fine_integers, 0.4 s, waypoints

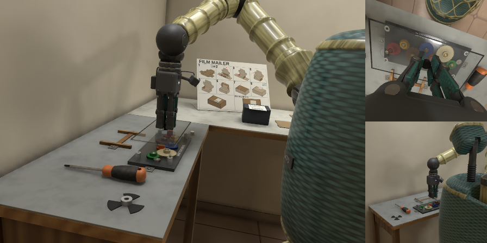R 507 -169 91, 0 -1 -100, 10 100 -1, 18. Base. Camera 405 589 293, 7 -97 -25, -99 -9 9
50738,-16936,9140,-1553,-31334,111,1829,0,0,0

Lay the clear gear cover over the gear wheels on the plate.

50747,-17095,8959,-1566,-31527,152,24,-2,1,1
